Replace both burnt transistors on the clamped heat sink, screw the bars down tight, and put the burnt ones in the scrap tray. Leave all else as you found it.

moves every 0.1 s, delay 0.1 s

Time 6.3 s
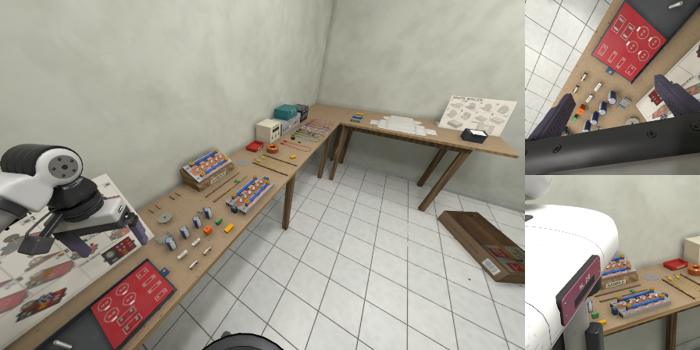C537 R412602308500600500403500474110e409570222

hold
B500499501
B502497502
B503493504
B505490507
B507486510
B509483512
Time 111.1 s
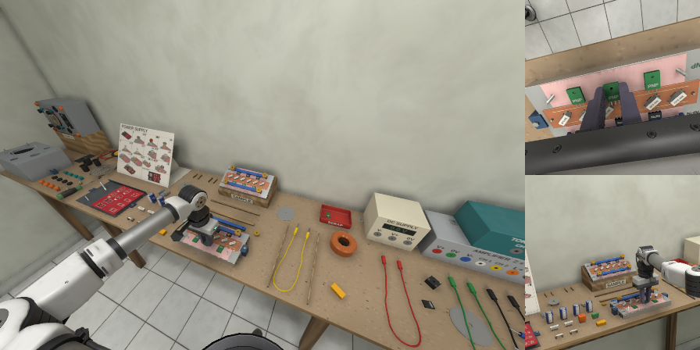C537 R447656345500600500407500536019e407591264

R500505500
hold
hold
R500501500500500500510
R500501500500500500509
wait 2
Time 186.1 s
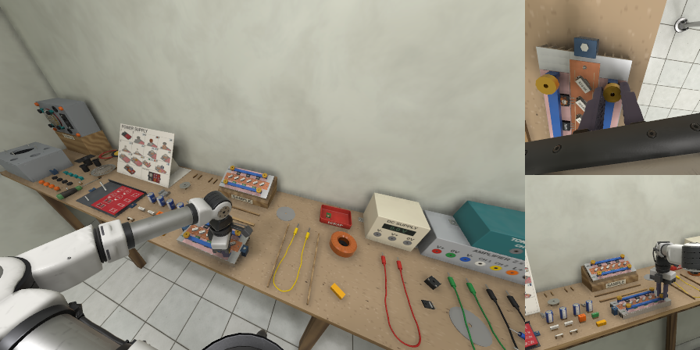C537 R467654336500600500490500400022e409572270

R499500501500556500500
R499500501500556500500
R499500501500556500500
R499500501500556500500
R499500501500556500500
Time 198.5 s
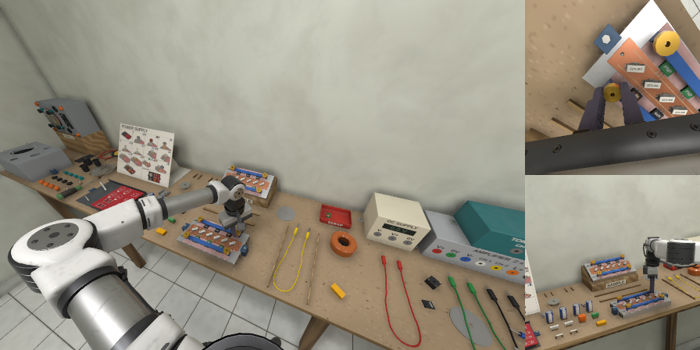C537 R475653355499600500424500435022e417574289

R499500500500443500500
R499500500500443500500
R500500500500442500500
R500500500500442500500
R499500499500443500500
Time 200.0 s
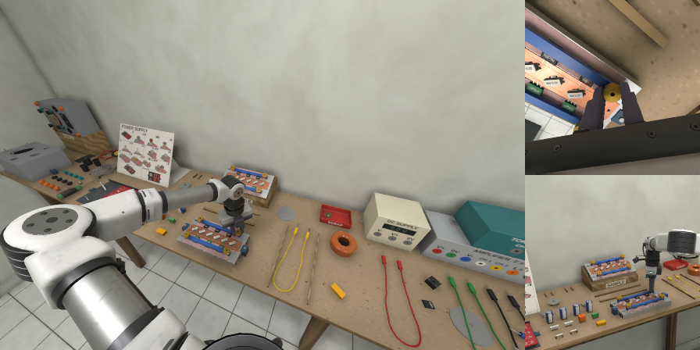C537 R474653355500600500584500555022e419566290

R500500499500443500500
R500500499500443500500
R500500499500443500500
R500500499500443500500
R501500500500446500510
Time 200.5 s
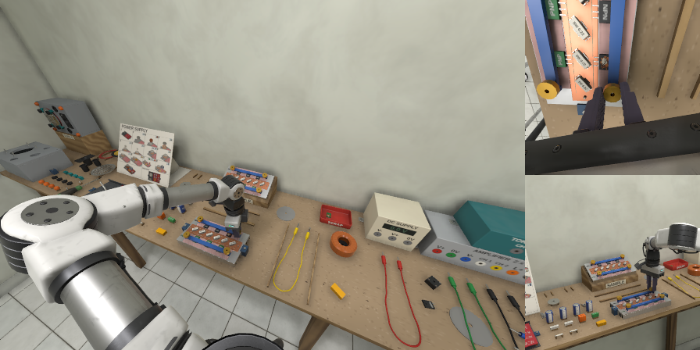C537 R474653355500600500499500600022e421561290

R500500500500465500500e501497500
R500500500500485500500
hold
hold
hold
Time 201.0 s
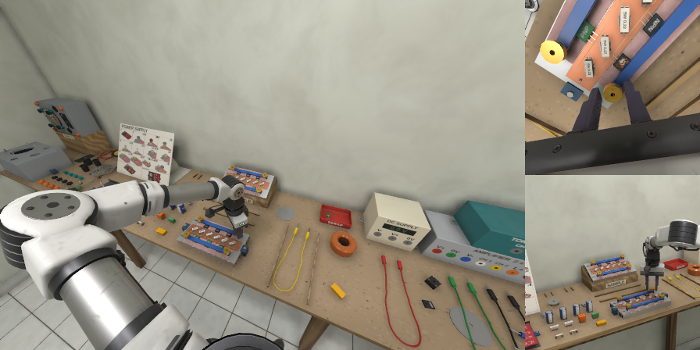C537 R474653355500600500449500586032e422559291

R500500500500522500500
R500500500500544500500
R500500500500555500500
R500500500500556500500
R500500500500556500500
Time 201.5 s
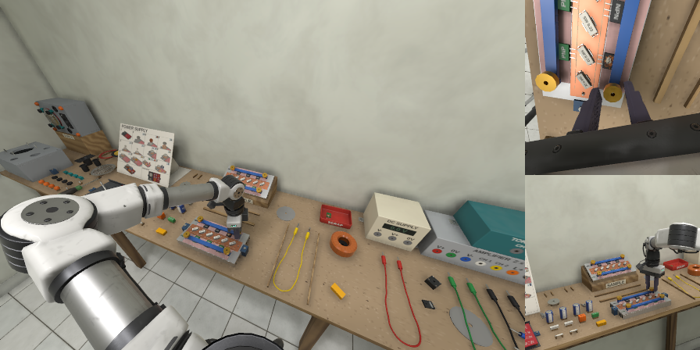C537 R474653355500600500505500600032e421561290

R500500500500556500500
R500500500500556500500
R500500500500556500500
R500500500500556500500
R500500500500556500500
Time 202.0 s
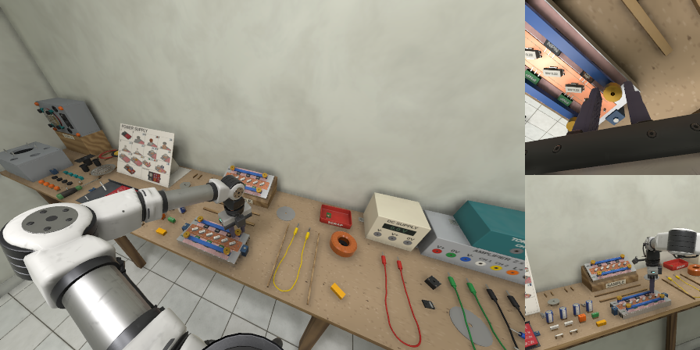C537 R474653355500600500586500551032e419565290

R500500500500556500500
R500500500500556500500
R500500500500556500500
R500500500500555500500
R500500500500555500500
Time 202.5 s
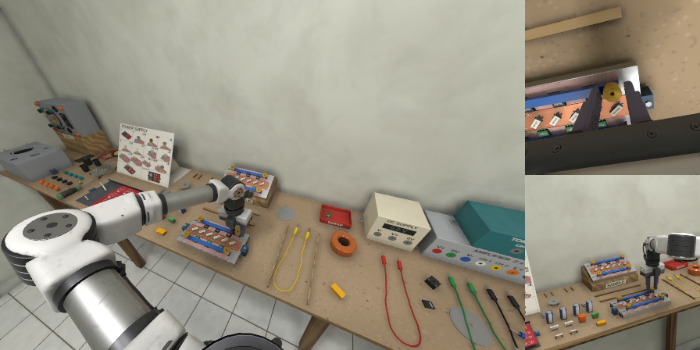C537 R475653355500600500590500457032e418569289

R500500500500556500500
R500500500499556500500
R500500500500556500500
R500500500500556500500
R500500500500556500500
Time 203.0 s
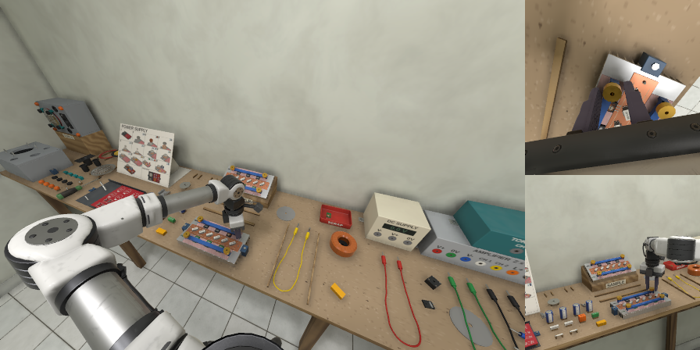C537 R474653355500600500514500401032e418571289

R500500500500556500500
R500500500500556500500
R500500500500556500500
R500500500500555501500
R500500500500555501500
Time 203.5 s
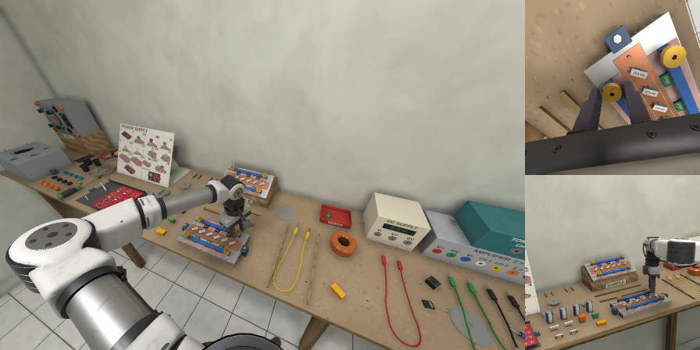C537 R474653355500600500425500433032e417573289

R500500500500556500500
R500500500500556500500
R500500500500552500500
R500500500500534500500
R500500500500514500500
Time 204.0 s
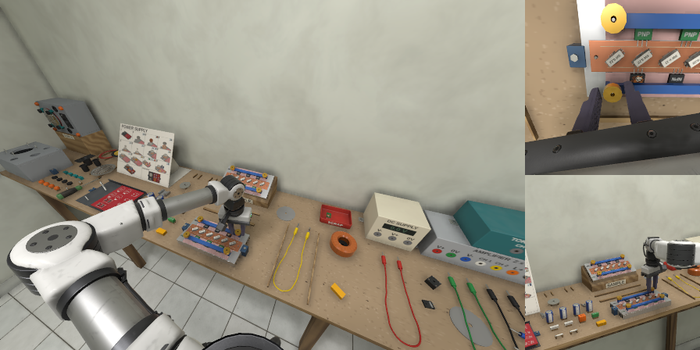C537 R475653355500600500402500520032e417575288

hold
R500500500500500500468
hold
hold
hold
hold
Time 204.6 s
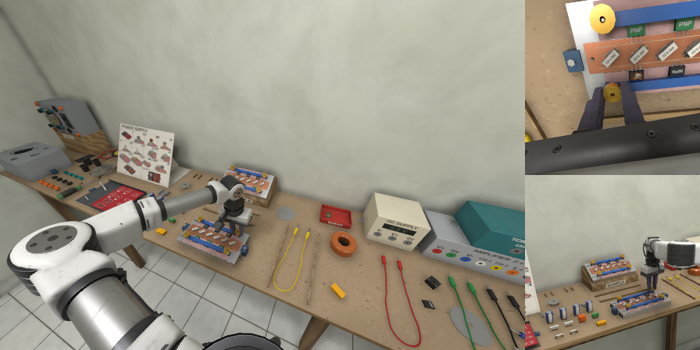C537 R475653355500600500403500526023e416575288

hold
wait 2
R500500500500478500500
R500500500500456500500
R500500500500445500500
R500500500500445500500
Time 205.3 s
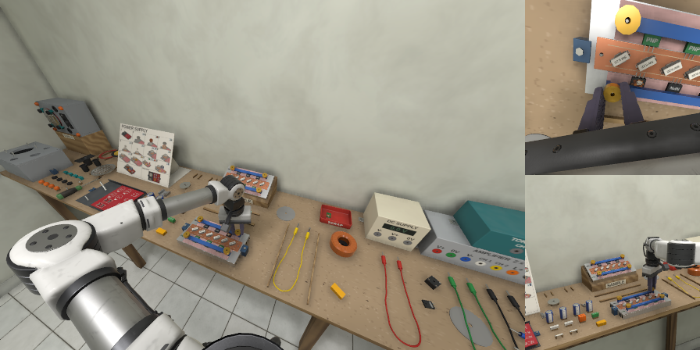C537 R475653355500600500401500487022e417575288

R500500500500444500500e500499500
R500500500500444500500
R500500500500444500500
R499500500500444500500
R499500500500444500500
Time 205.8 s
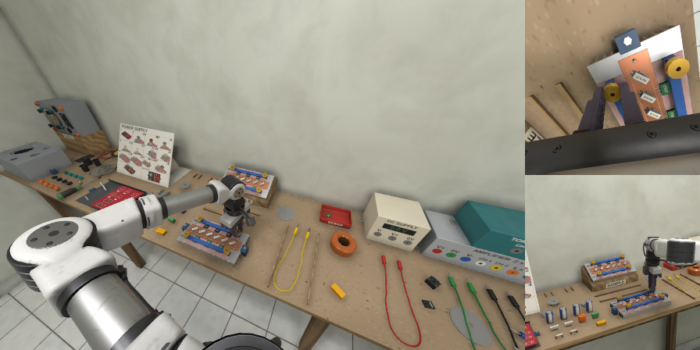C537 R475653355499600500455500411022e417573289

R499500500500444500500
R499500500500444500500
R499500499500444500500
R499500499500444500500
R500500499500444500500
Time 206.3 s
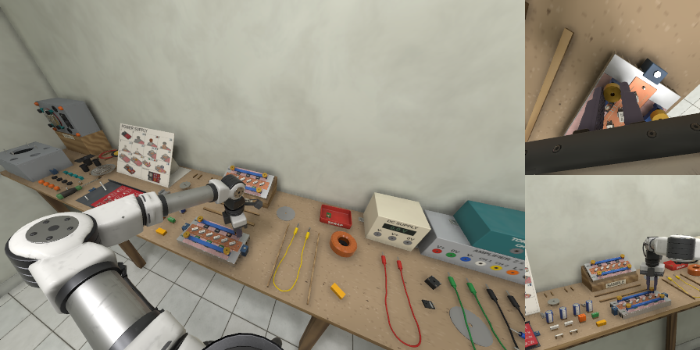C537 R475653355500600499549500413022e418570289

R500500499500444500500e500499500
R500500499500444500500
R500500499500444500500
R500500499500444500500
R500500499501444500500
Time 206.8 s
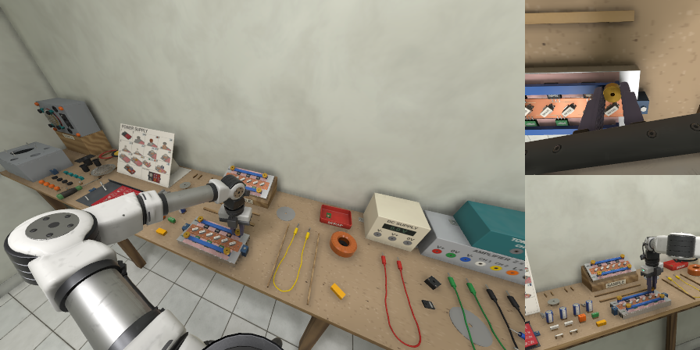C537 R475653355500600499600500493022e418569290

R500500499501444500500
R500500499500444500500
R500500499500444500500
R500500499500444500500
R500500499500444499500
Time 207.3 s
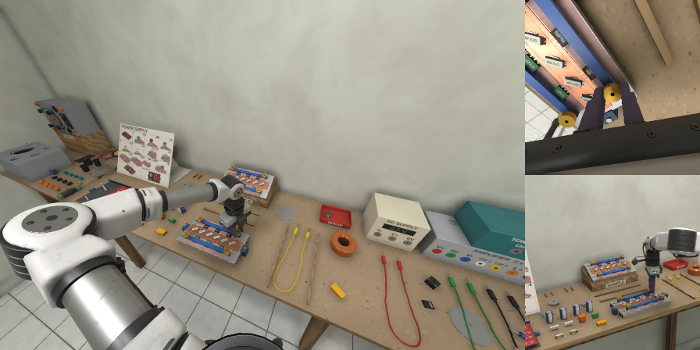C537 R474653355500600500561500579022e420565290

R500500499500444500500
R501500499500444500500
R501500499500444500500
R500500500500448500510
R500500500500466500500
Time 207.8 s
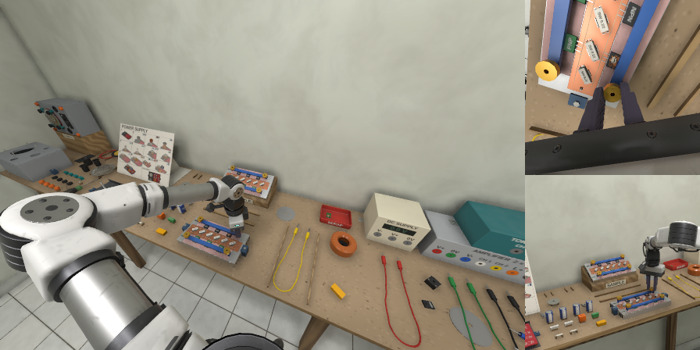C537 R474653355500600500468500595022e421560290

hold
hold
R500500500500500500500
hold
hold
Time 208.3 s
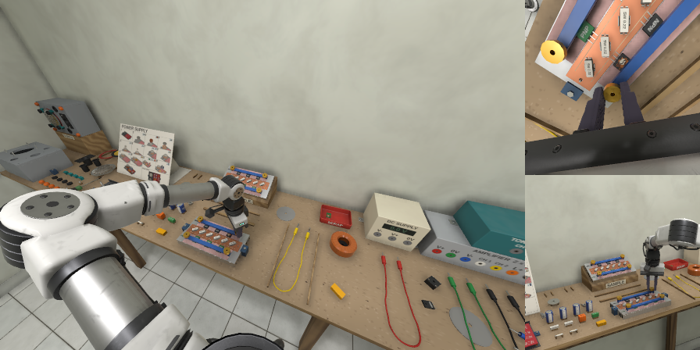C537 R474653355500600500449500586026e422559291

hold
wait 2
R500500500500522500500
R500500500500544500500
R500501500500555500500
R500500500500555500500
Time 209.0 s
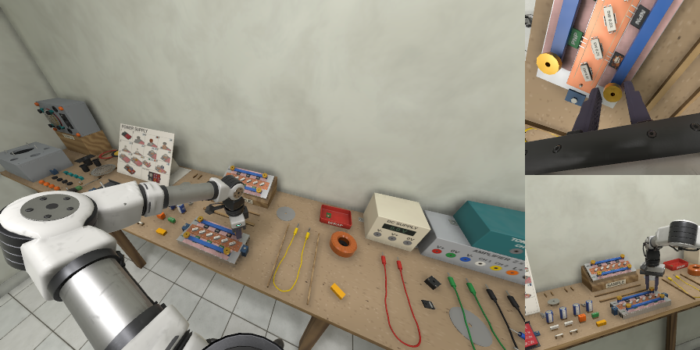C537 R474653355500600500476500597032e421560290

R501500500500556500500
R500500500500556500500
R500500500500556500500
R500500500500556500500
R500500500500556500500e496510498
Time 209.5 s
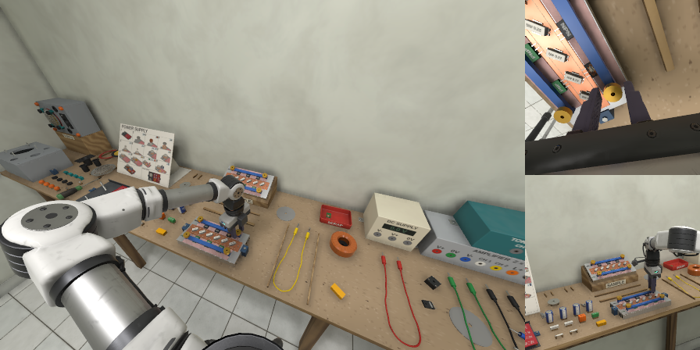C537 R475653355500600500567500574032e420564290

R500500500500555500500
R500500500500555500500
R500500500500556500500
R500500500500556500500
R500500500500556500500
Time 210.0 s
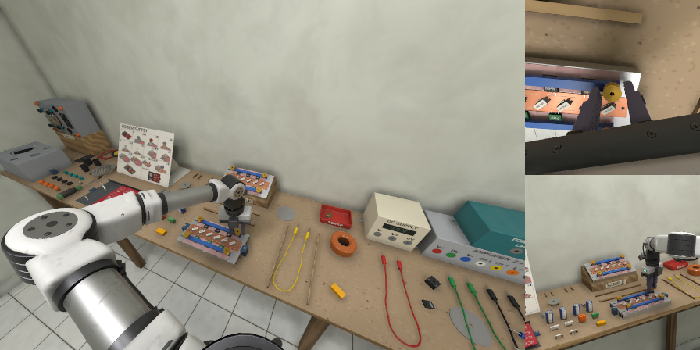C537 R475653355500600500599500486032e418568289

R500500500500556500500
R500500500500556500500
R500500500500556500500
R500500500500556500500
R500500500500556500500
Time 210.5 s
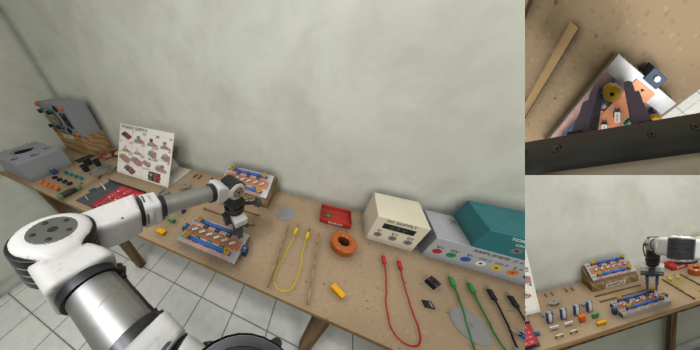C537 R475653355500600500543500410032e418571289

R500500500500556500500
R500500500500555500500
R500500500500555500500
R500500500500556500500
R500500500500556501500
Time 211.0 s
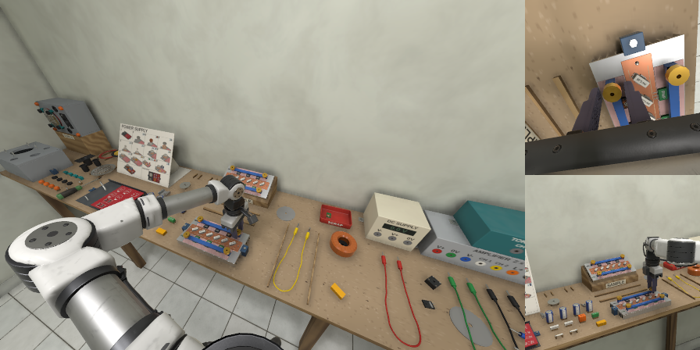C537 R475653355500600500449500414032e417573289

R500500500500556501500
R500500500500556500500
R500500500500556500500
R500500500500552500500
R500500500500534500500
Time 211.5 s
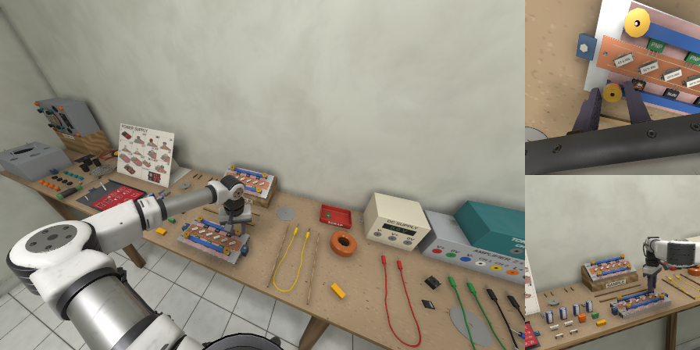C537 R475653355500600501400500495032e417575288

R500500500500514500500
hold
R500500500500500500468
hold
hold
hold
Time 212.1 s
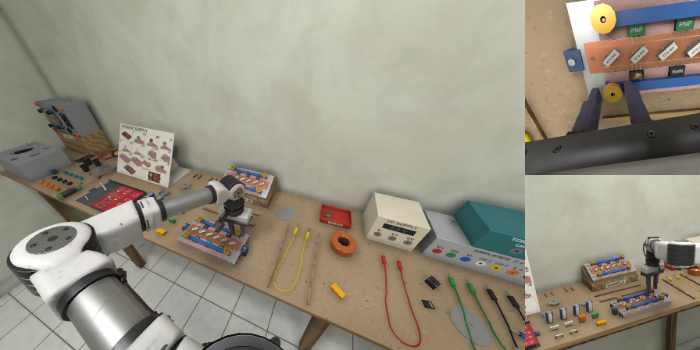C537 R475653355500600501403500525032e416575288

hold
hold
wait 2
R500500500500478500500
R500500500500456500500
R500500500500445500500
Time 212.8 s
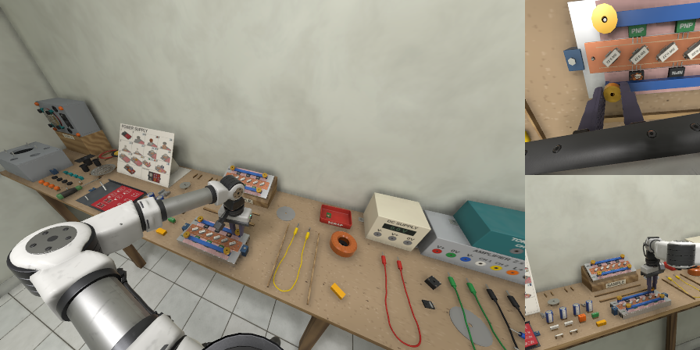C537 R475653355500600501401500516022e416575288

R500500500500445500500
R500500500500444500500e501501502
R500500500500444500500
R500500500500444500500
R500500500500444500500
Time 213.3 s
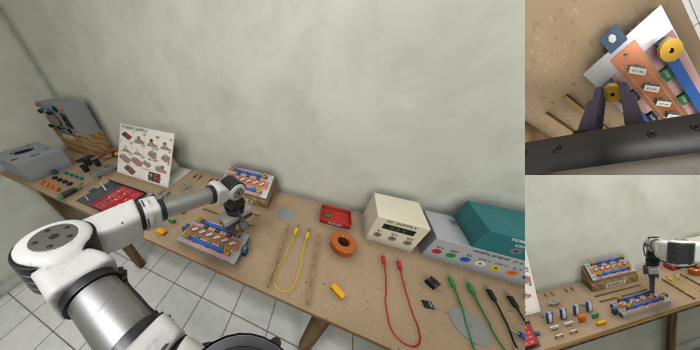C537 R475654355499600500431500427022e417575289

R499500500500444500500
R499500500500444500500
R499500500500444499500
R500500499500444499500
R500500499500444500500
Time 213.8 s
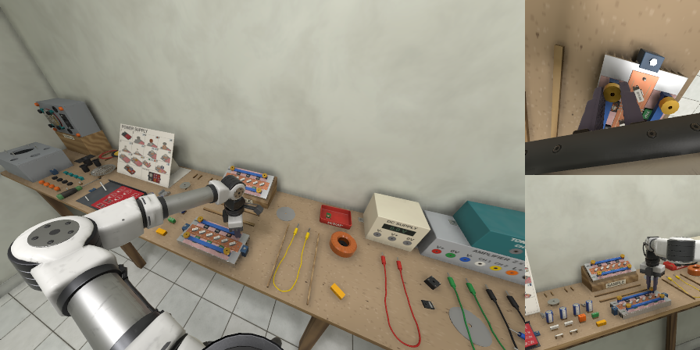C537 R475654355500600500522500403022e417573289

R500500499500444500500
R500500499500444500500
R500500499500444500500
R500500499500444500500
R500500499500444500500
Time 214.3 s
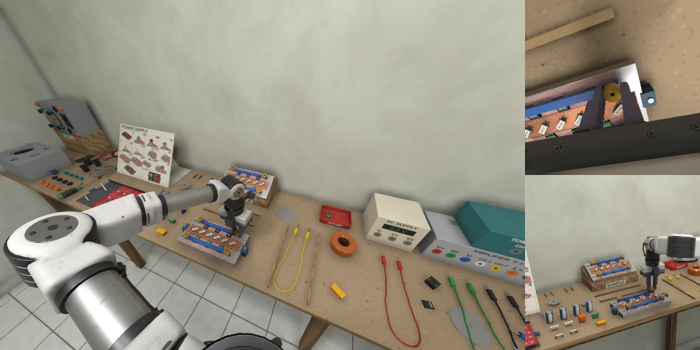C537 R475653355500600500594500465022e418570289

R500500499500444500500
R500500499500444500500
R500500499500444500500
R500500499500445500500
R500500499500445500500
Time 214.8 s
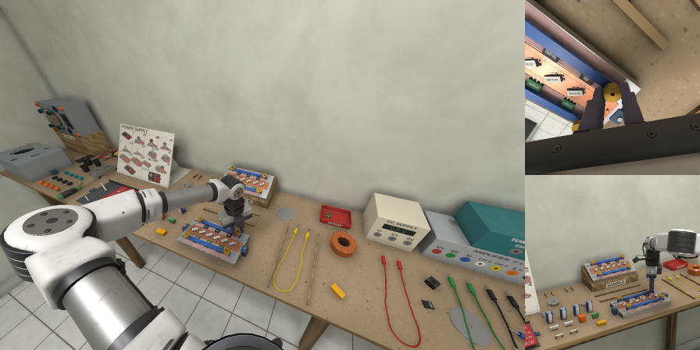C537 R474653355500600500581500558022e419566290

R500500499500444500500
R500500499500444500500
R500500499500444500500
R500500500500444500500e502495500
R500500500500447500510
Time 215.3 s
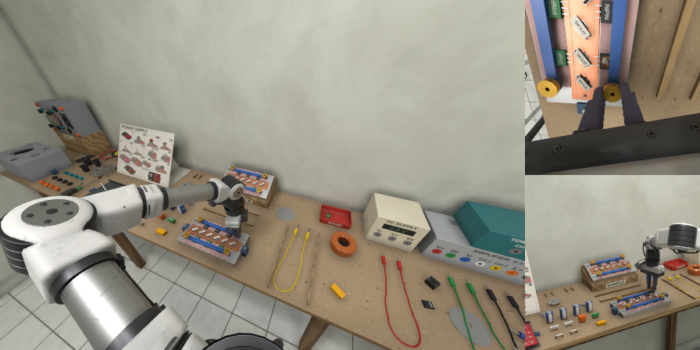C537 R474653355500600500497500600022e421561290

R500500500500466500500
R500500500500486500500
hold
hold
hold
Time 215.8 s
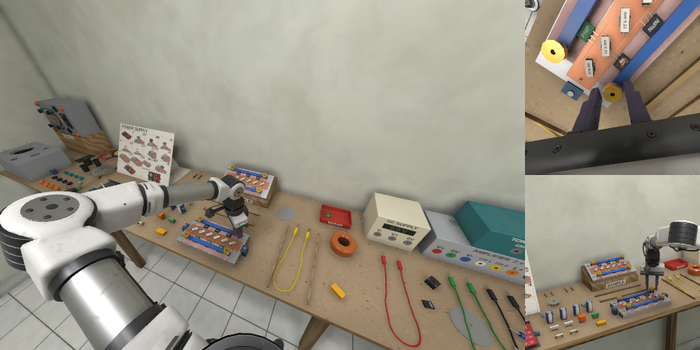C537 R474653355500600500449500586032e422560290

R500500500501522500500
R500500500500544500500
R500500500500555500500
R501500500500556500500
R500501499500556500500
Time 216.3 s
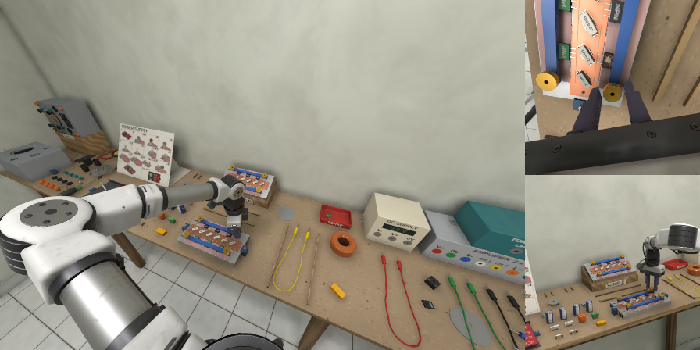C537 R474653355500600500504500600032e421562290

R500500500500556500500
R500500501500556500500
R500500500500556500500
R500500500500556500500
R500500500500556500500
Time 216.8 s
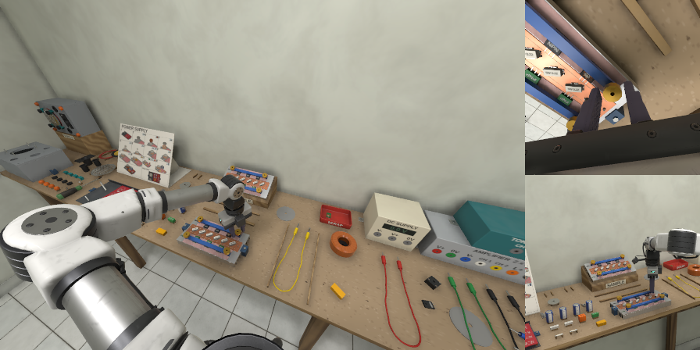C537 R475653355500600500586500551032e419566290

R500500500500555500500
R500500500500555500500
R500500500500556500500
R500500500500556500500
R500500500500556500500
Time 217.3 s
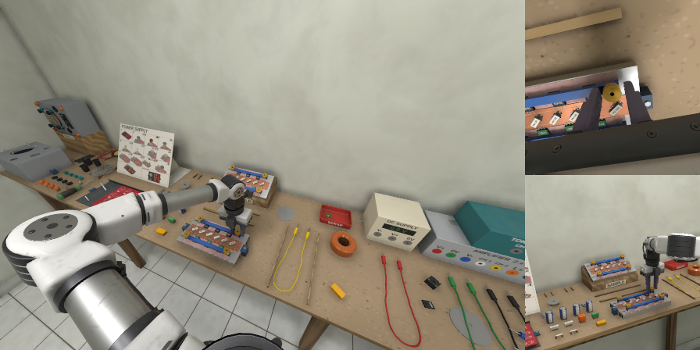C537 R475653355500600500590500457032e418569289

R500500500500556500500
R500500500500556500500
R500500500500556500500
R500500500500556500500
R500500500500556500500
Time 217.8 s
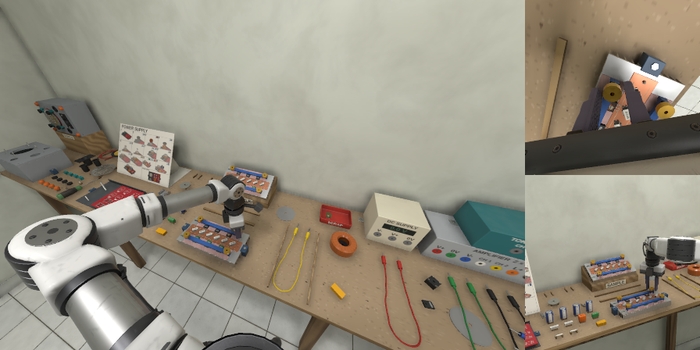C537 R475653355500600500515500401032e417572289

R500500500500555500500
R500500500500555500500
R500500500500556500500
R500500500500556500500
R500500500500556501500
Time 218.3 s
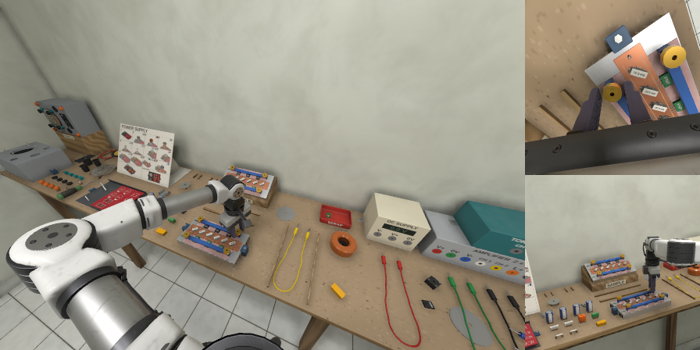C537 R475653355500600500426500433032e417574289

R500500500500556501500
R500500500500556500500
R500500500500552500500
R499500500500534500500
R500500500
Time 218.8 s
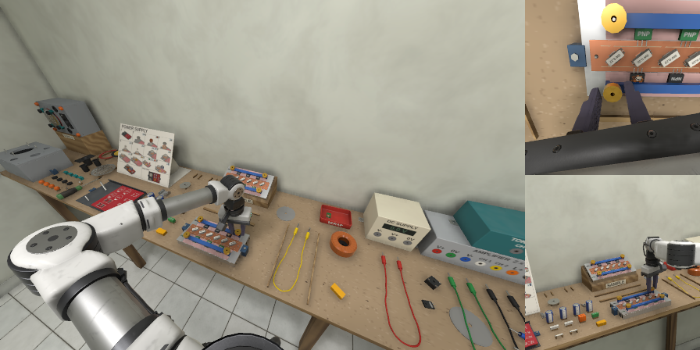C537 R475653355500600501402500520032e417575288

R500500500500502500500
R500501500500500500468
hold
R500500500
hold
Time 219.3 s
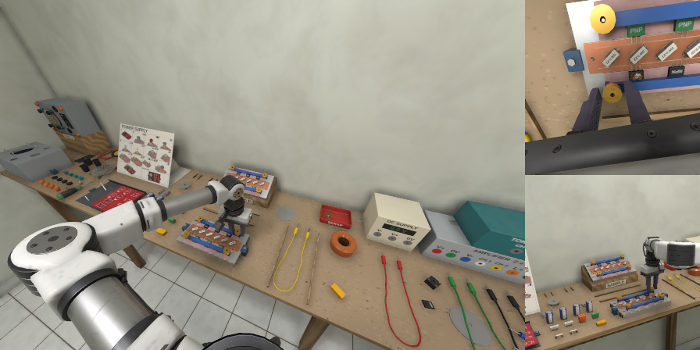C537 R474653355500600500403500525028e416576288

hold
hold
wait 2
R500500500500478500500
R500500500500456500500
R500499500500445500500
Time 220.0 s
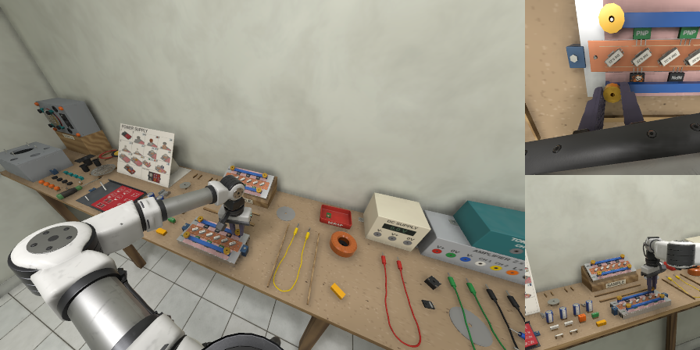C537 R475653355500600500400500506022e416575288

R500499500500445500500e500499500
R500499500500444500500
R500500500500444500500
R500499500500444500500
R499499500500444500500
